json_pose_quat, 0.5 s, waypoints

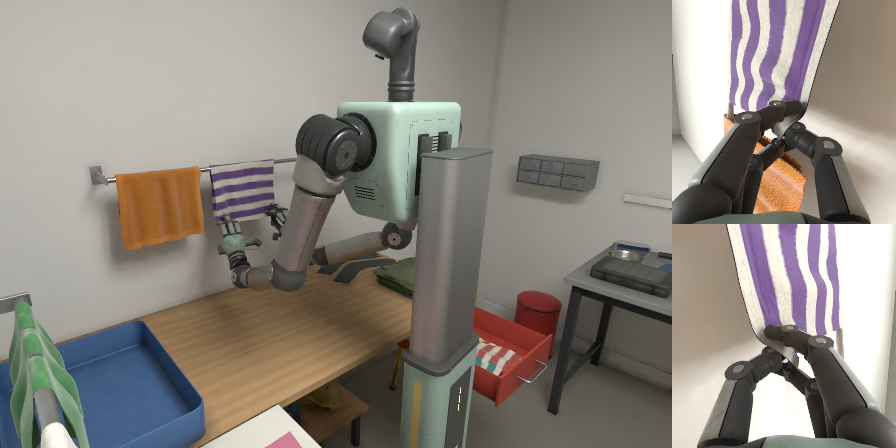R 672 -79 1132, 79 8 61, -61 -6 79, 0, tips 0 0 142, 23 -11 140, 0 15 150, -23 -14 139. L 690 118 1128, 75 -25 61, 59 -19 -79, 0, tips 0 -1 143, 23 10 142, 0 -15 150, -23 14 139. Base. Camera -529 866 1550, 65 -70 -30, -74 -68 1
{"right": {"position": [0.672, -0.079, 1.132], "rotation": [0.602, 0.295, 0.326, 0.666], "gripper": 0.000, "thumb": [0.000, 0.000, 0.142], "index": [0.023, -0.011, 0.140], "middle": [0.000, 0.015, 0.150], "ring": [-0.023, -0.014, 0.139]}, "left": {"position": [0.690, 0.118, 1.128], "rotation": [0.529, -0.255, 0.357, -0.727], "gripper": 0.000, "thumb": [0.000, -0.001, 0.143], "index": [0.023, 0.010, 0.142], "middle": [0.000, -0.015, 0.150], "ring": [-0.023, 0.014, 0.139]}, "base": [0.000, 0.000, 0.000]}

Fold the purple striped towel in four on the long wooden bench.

{"right": {"position": [0.659, -0.078, 1.145], "rotation": [0.603, 0.294, 0.326, 0.666], "thumb": [0.000, -0.010, 0.146], "index": [0.023, 0.009, 0.147], "middle": [0.000, 0.008, 0.147], "ring": [-0.023, 0.008, 0.147]}, "left": {"position": [0.678, 0.120, 1.140], "rotation": [0.529, -0.255, 0.358, -0.726], "thumb": [0.000, 0.010, 0.145], "index": [0.023, -0.008, 0.146], "middle": [0.000, -0.007, 0.146], "ring": [-0.023, -0.007, 0.146]}}
